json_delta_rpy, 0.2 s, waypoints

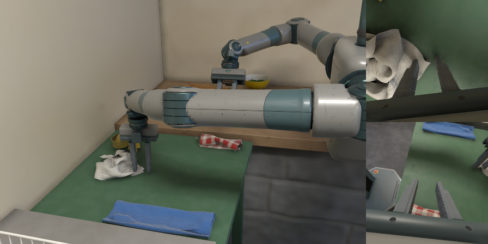R 480 -230 178, 0 71 -71, 100 0 0, 40. L 739 -15 16, 1 1 -100, -99 -17 -1, 38. Base. Camera 241 1066 694, 27 -88 -39, -96 -28 -4

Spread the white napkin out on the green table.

{"right": {"position": {"x": -0.3, "y": 0.8, "z": 0.1}, "rotation": {"roll": -0.6, "pitch": 0.3, "yaw": 0.0}}, "left": {"position": {"x": 0.0, "y": 0.0, "z": -6.0}, "rotation": {"roll": 0.0, "pitch": -0.1, "yaw": 0.0}}, "base": {"forward": 0.1, "left": -0.2, "turn_left": 0.0}}
